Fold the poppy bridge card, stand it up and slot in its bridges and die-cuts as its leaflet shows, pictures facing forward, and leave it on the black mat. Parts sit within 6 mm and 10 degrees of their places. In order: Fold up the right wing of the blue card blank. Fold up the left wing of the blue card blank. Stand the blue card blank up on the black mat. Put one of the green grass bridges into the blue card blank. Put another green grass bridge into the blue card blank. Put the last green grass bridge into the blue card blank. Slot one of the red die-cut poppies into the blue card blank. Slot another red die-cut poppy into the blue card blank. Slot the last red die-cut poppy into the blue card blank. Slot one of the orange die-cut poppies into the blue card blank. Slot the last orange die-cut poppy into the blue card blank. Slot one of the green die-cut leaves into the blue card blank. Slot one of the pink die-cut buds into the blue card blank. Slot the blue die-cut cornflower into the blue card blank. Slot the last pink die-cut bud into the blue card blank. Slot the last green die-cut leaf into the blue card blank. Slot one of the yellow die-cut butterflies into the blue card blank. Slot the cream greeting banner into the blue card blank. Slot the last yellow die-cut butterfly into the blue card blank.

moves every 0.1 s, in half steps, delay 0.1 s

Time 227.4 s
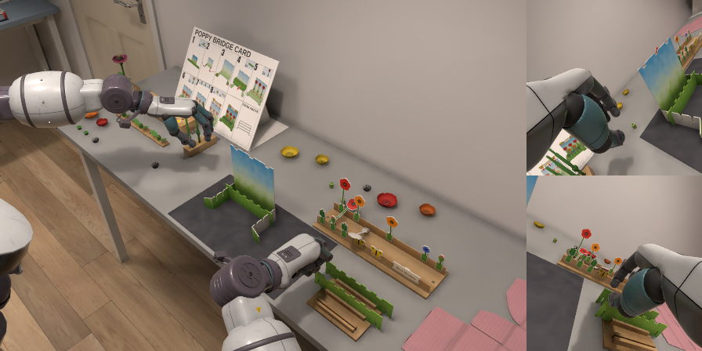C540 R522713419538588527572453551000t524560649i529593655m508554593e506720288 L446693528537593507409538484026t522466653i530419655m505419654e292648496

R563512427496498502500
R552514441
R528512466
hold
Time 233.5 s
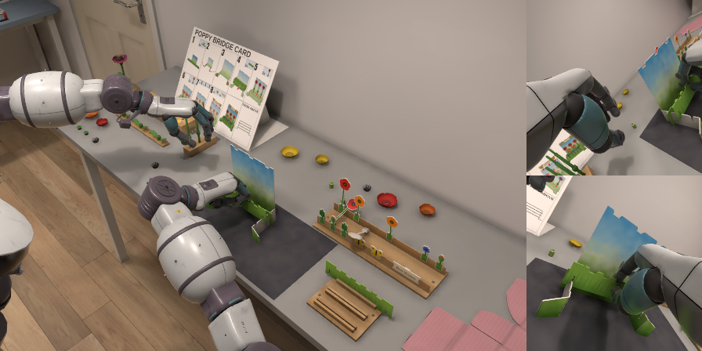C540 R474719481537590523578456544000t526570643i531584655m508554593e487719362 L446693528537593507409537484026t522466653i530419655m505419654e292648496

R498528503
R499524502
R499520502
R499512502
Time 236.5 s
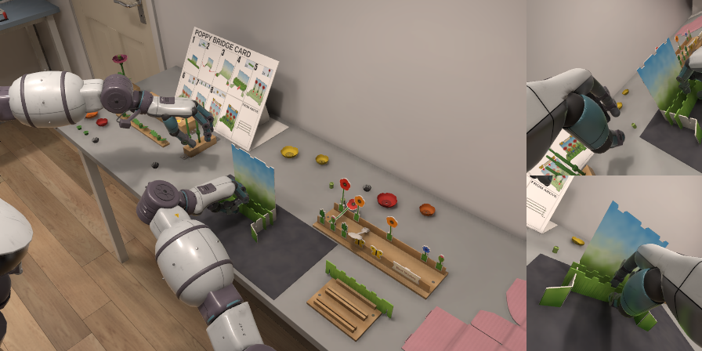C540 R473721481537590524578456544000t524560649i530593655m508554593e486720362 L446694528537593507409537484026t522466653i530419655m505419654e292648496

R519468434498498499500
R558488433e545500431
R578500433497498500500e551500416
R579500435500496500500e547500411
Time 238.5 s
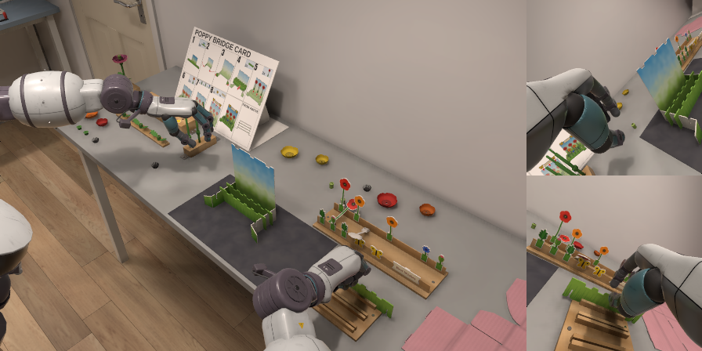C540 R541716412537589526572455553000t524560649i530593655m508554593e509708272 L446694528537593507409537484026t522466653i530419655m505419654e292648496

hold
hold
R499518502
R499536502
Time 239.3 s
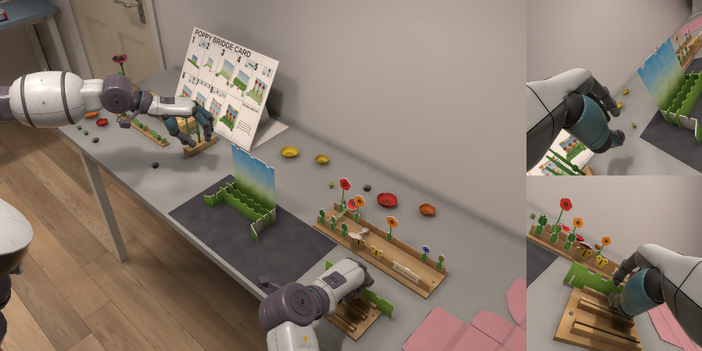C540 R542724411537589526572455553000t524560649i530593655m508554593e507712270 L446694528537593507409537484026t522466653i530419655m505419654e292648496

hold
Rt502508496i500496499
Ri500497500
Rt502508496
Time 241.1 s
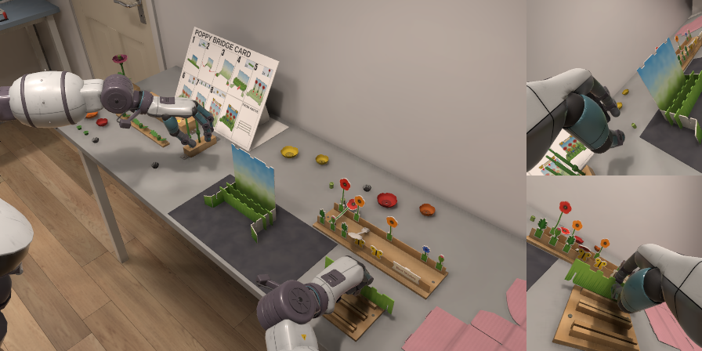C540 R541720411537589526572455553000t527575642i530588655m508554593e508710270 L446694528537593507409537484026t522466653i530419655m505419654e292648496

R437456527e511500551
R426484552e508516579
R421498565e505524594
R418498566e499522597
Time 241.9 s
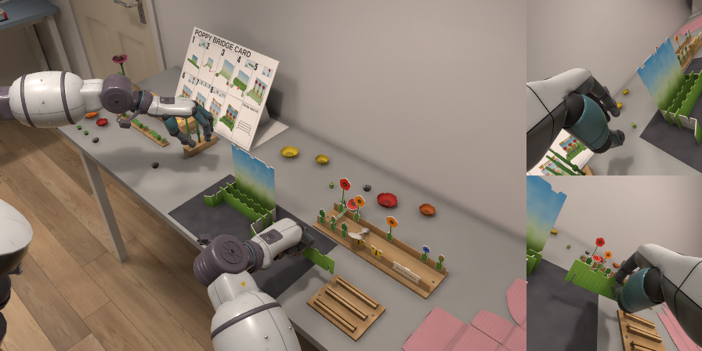C540 R509711433537589526572455552000t527575642i530588655m508554593e510715302 L446693528536593507409537484026t522466653i530419655m505419654e292648496

R419498564e481512598
R419496564500498500500e475508599
R419498564e472506597
R420496563e468504596
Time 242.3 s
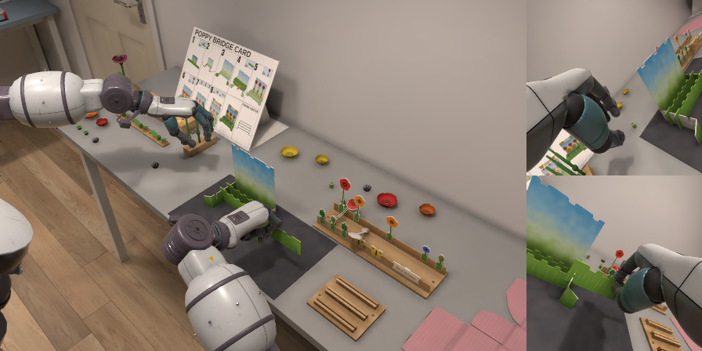C540 R492711447537589526572455553000t527575642i530588655m508554593e505718323 L446694528536593507409537484026t522466653i530419655m505419654e292648496

R420498563e463502595
R422498564e461500591
R430502570e459498587
R442506574e460496580
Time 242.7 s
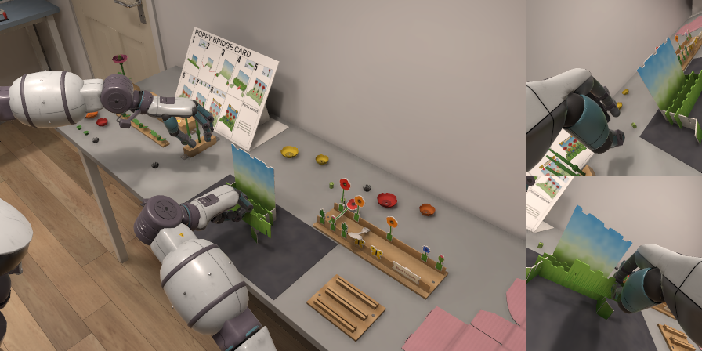C540 R475710462537589526572455553000t527575642i530588655m508554593e498718344 L446694528536593507409537484026t522466653i530419655m505419654e292648496

R469514572e467498560
R493518562e478498536
R504514535
R503504510
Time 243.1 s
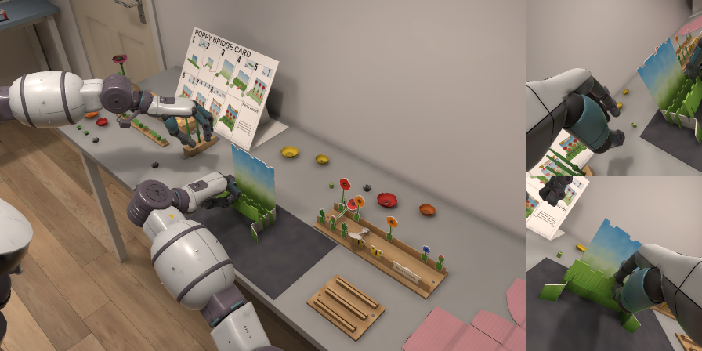C540 R469713476537589525572455553000t527575642i530588655m508554593e491717358 L446694529537593507409537484026t522466653i530419655m505419654e292648496

R503500500
hold
R500500500502500501500
R499502502503504500500
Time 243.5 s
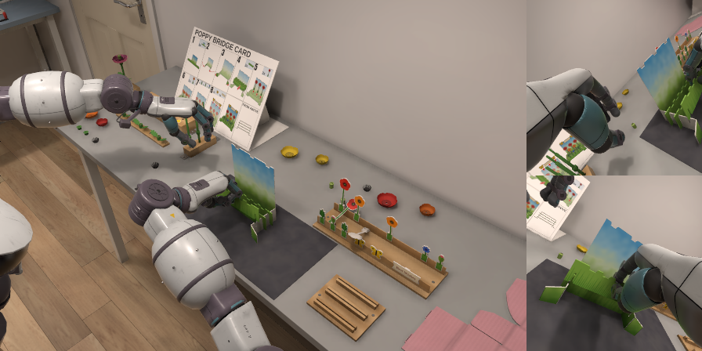C540 R469713477537589526572455553000t527575642i530588655m508554593e490717359 L446693528537593507409537484026t522466653i530419655m505419654e292648496

R498504503504510498500
R498508503504508498500
R499514502
R500518500 L500500500
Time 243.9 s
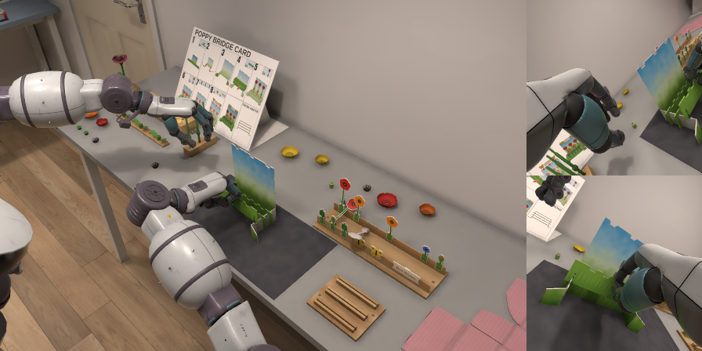C540 R469715477538588527574453548000t527575642i530588655m508554593e489718360 L446694528537593507409537484026t522466653i530419655m505419654e292648496

R501522498
R500528500e500508493
R500530500e500508493
R501528498e499510492
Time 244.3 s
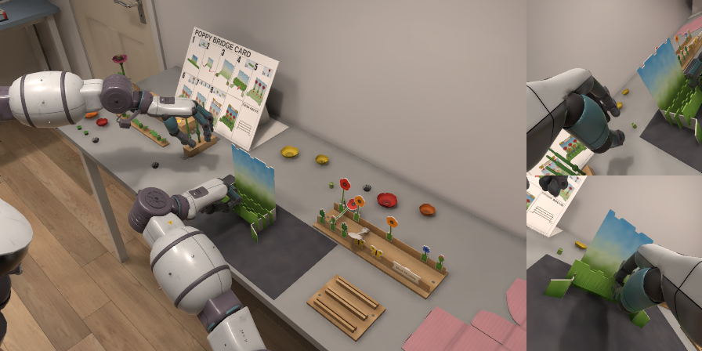C540 R469720477539588527574453548000t527575642i530588655m508554593e488721358 L446694528537593507409537484026t522466653i530419655m505419654e292648496

R501524498e496510492
R500518500e496506495
R500512500
hold
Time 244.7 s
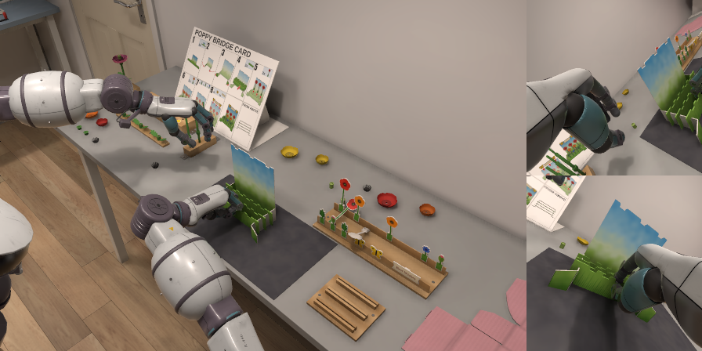C540 R469725477539588527574453548000t527575642i530589655m508554593e488722357 L446693528537593507409537484026t522466653i530419655m505419654e292648496

hold
hold
R500482500
R498466499
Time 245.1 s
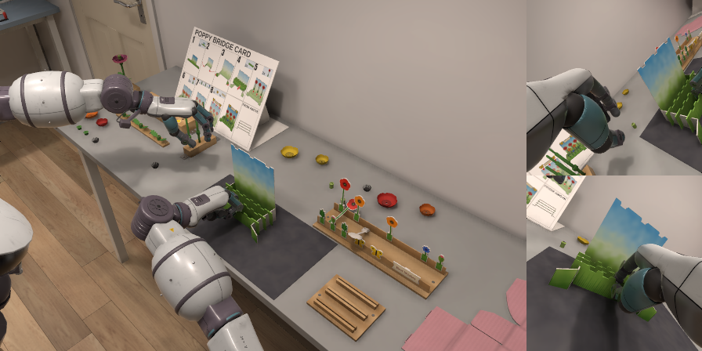C540 R469725477539588527574453549000t527575642i530588655m508554593e488723356 L446694528537593507409537484026t522466653i530419655m505419654e292648496

R497460500
R499462502e505480516
R496462502e504478518
R494466501497500500500e501480518
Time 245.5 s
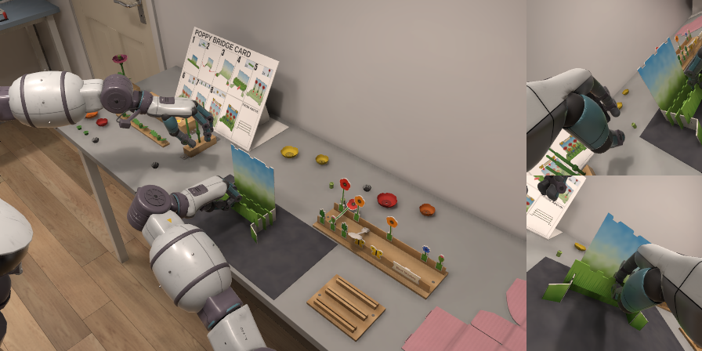C540 R469716477539588527574453548000t527575642i530589655m508554593e488720359 L446694528537593507409537484026t522466653i530419655m505419654e292648496

R496480502
R499494502
R500500500
hold
hold
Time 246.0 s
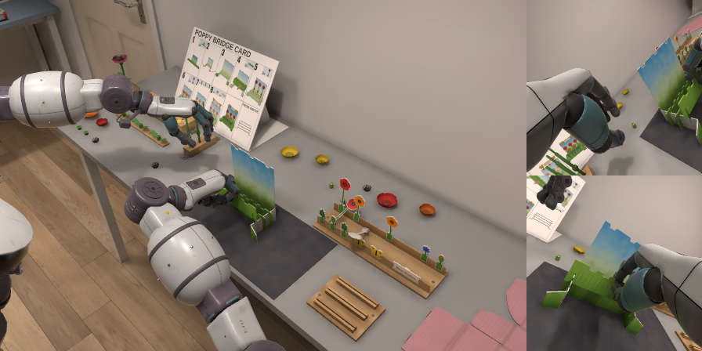C540 R468713477538589526574454549000t527575642i530588655m508554593e489717361 L446694528537593507409537484026t522466653i530419655m505419654e292648496

R501504498500502497500
R504510498498504496500
R504514498
R502516501
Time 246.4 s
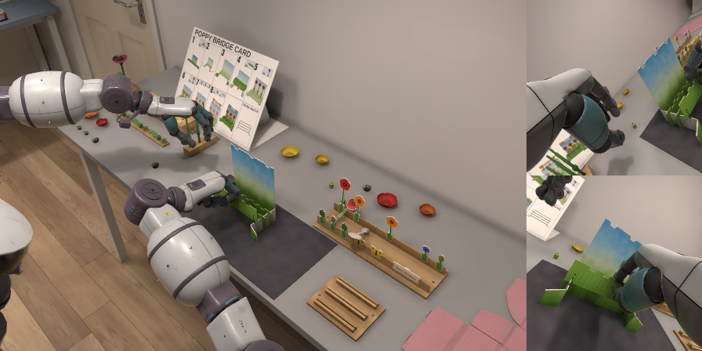C540 R469714477540588524574453548000t527575642i530588655m508554593e489717362 L446694528537593507409537484026t522466653i530419655m505419654e292648496

R502520501
R500522500
R501526498
R501528498
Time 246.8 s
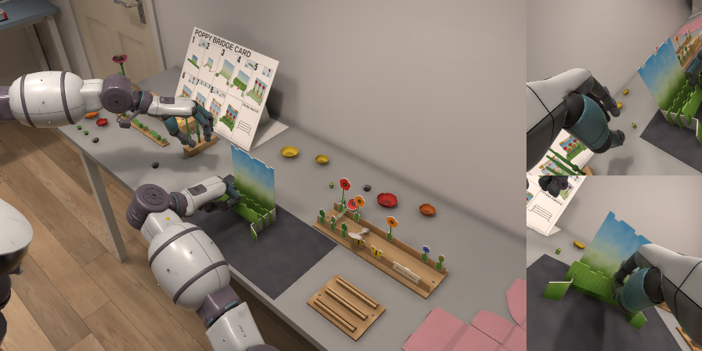C540 R469719477540588524574453548000t527575642i530589655m508554593e488719360 L446694528537593507409537484026t522466653i530419655m505419654e292648496

R501528498e501508488
R501524498e502504491
R501518498
R500512500
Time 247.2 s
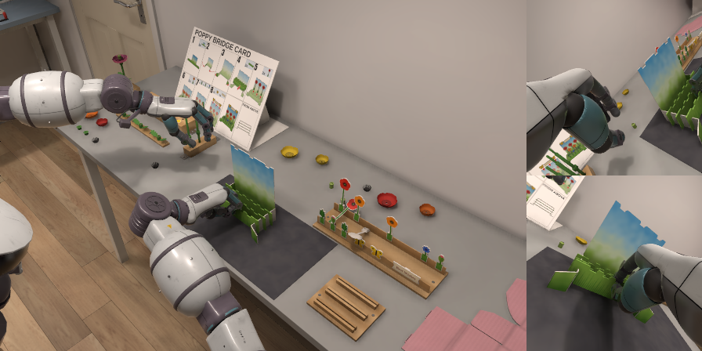C540 R469724477540588524574453548000t527575642i530589655m508554593e488721358 L446694528537593507409537484026t522466653i530419655m505419654e292648496

R500506500
hold
hold
hold
Rt499492504i500503500
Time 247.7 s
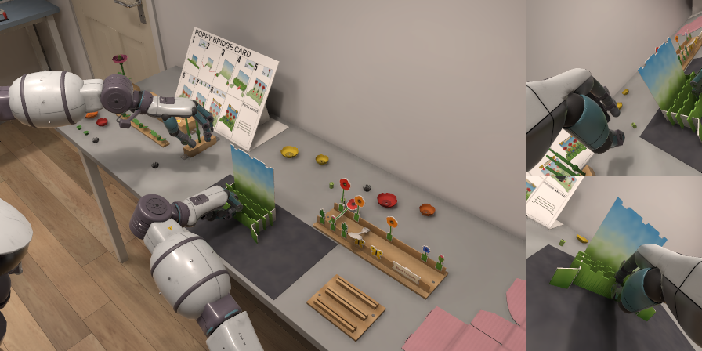C540 R469725477540588524574453548000t527575642i530589655m508554593e487722358 L446694528537593507409537484026t522466653i530419655m505419654e292648496

hold
Rt499492505
Rt499492504i500503500
Rt498492504
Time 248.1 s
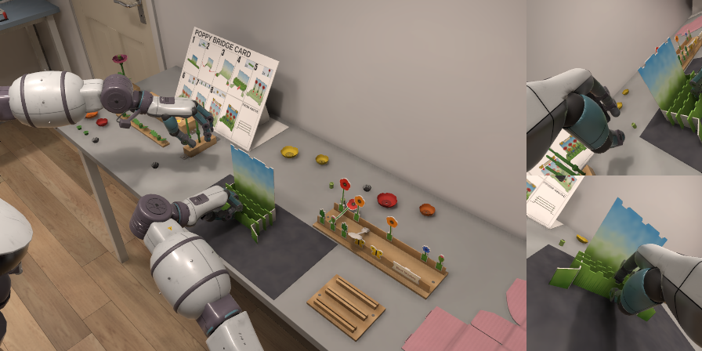C540 R469725477540588524574453548000t526567646i530591655m508554593e487722358 L446694528537593507409537484026t522466653i530419655m505419654e292648496

hold
Ri500502500
Rt500499500
hold
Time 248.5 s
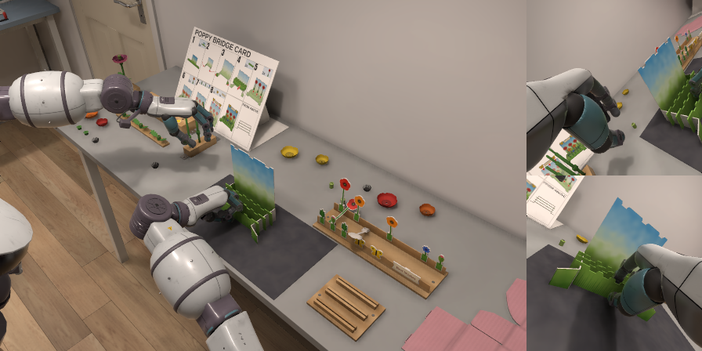C540 R469725477540588524574453548000t524560650i530594655m508554593e487722358 L446694528537593507409537484026t522466653i530419655m505419654e292648496

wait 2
R497492498i500500499
R494484495
R495474496
R496464495
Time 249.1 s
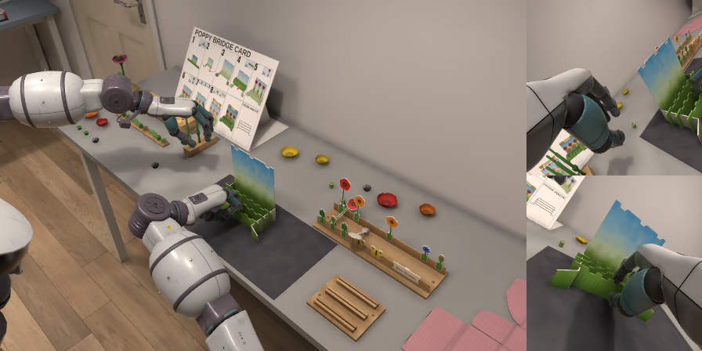C540 R468724476540588524574453548000t524560649i530594655m508554593e487722358 L446694528537593507409537484026t522466653i530419655m505419654e292648496

R486450475e511480508
R479440449e518478499
R507432438499496502500e531478478
R541432438498494503500e542478457
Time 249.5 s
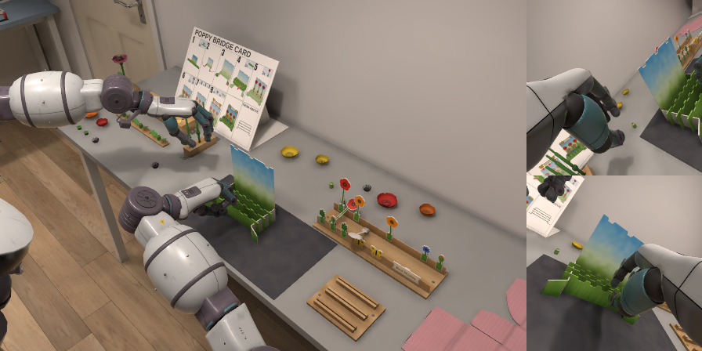C540 R466713470540588525574453548000t524560649i530594654m508554593e490718359 L446694529537593507409537484026t522466653i530419655m505419654e292648496

R565436444498494503500e547476448
R575440457499494502500e547472445
R587454478499496502500e542474451
R594468501e534476458
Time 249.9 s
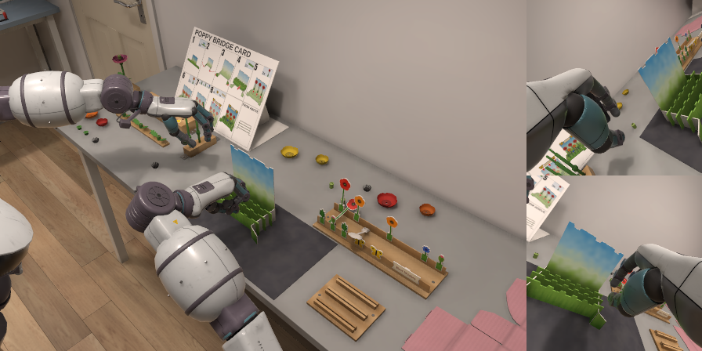C540 R478699459538589526572454552000t524560649i530594654m508554593e499713348 L446694528537593507409537484026t522466653i530419655m505419654e292648496

R599484522e526480469
R599492535e518482479
R597500541e514486485
R599500542e513484490
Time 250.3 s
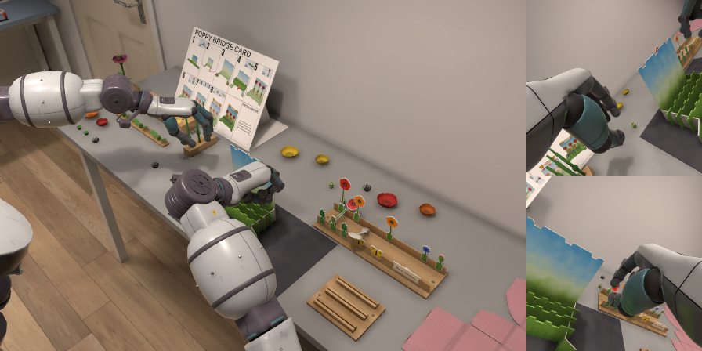C540 R499695462536590525572456553000t524560649i530594654m508554593e505708341 L446694528537593507409537484026t522466653i530419655m505419654e292648496

R598502543e509484494
R598500543e508484499
R599502542e509482502
R597506538e506484502
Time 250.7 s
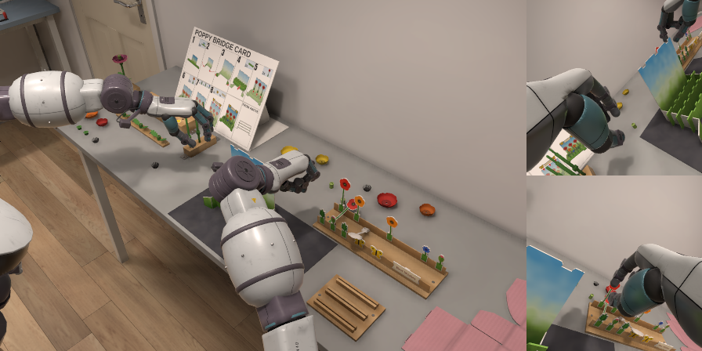C540 R520694471536590525572456553000t524560649i530594654m508554593e507704341 L446693528537593507409537484026t522466653i530419655m505419654e292648496

R585512527e504490498
R569520515
R541516506
hold
